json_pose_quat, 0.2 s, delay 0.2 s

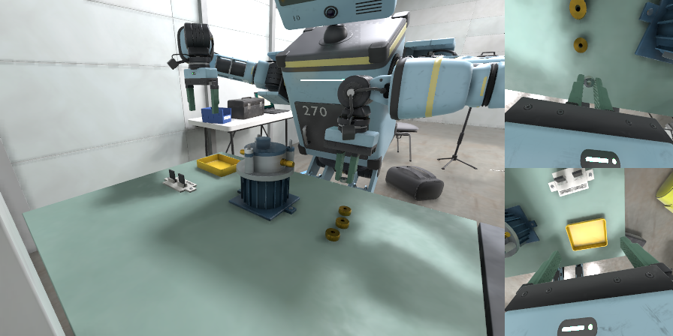R 429 -296 222, 0 0 -100, 0 -100 0, 110. L 350 161 75, 0 -1 -100, 0 -100 1, 19. Base. Camera 915 335 311, -71 -61 -36, -65 76 -1
{"right": {"position": [0.429, -0.296, 0.222], "rotation": [0.000, -1.000, 0.000, 0.000], "gripper": 0.110}, "left": {"position": [0.350, 0.161, 0.075], "rotation": [0.004, 1.000, -0.001, -0.001], "gripper": 0.019}, "base": [0.000, 0.000, 0.000]}

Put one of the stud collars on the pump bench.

{"left": {"position": [0.350, 0.161, 0.021], "rotation": [0.005, 1.000, 0.001, 0.000], "gripper": 0.014}}
